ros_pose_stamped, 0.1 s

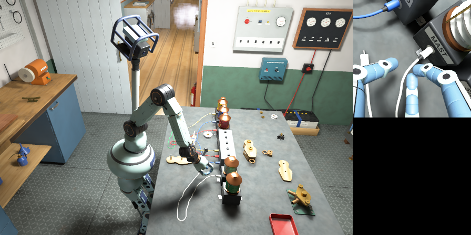R 474 -161 82, 55 21 -80, 43 -90 6, 18, tips 0 -32 146, 8 5 146, -8 4 147. Base. Camera 352 -1206 1196, -7 82 -57, 100 9 1
pose: {position: {x: 0.4742, y: -0.1608, z: 0.0822}, orientation: {x: -0.925, y: -0.217, z: -0.309, w: 0.042}}
gripper: {position: 0.0180}
thumb: {thumb_x: 0.0000, thumb_y: -0.0322, thumb_z: 0.1464}
index: {index_x: 0.0081, index_y: 0.0050, index_z: 0.1464}
middle: {middle_x: -0.0081, middle_y: 0.0045, middle_z: 0.1466}
base: {forward: 0.0000, left: 0.0000, turn_left: 0.000}

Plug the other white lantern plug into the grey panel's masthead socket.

pose: {position: {x: 0.4560, y: -0.1514, z: 0.0782}, orientation: {x: -0.892, y: -0.330, z: -0.300, w: 0.076}}
thumb: {thumb_x: 0.0000, thumb_y: -0.0314, thumb_z: 0.1456}
index: {index_x: 0.0081, index_y: 0.0052, index_z: 0.1464}
middle: {middle_x: -0.0082, middle_y: 0.0046, middle_z: 0.1466}
base: {forward: 0.0002, left: 0.0000, turn_left: 0.000}
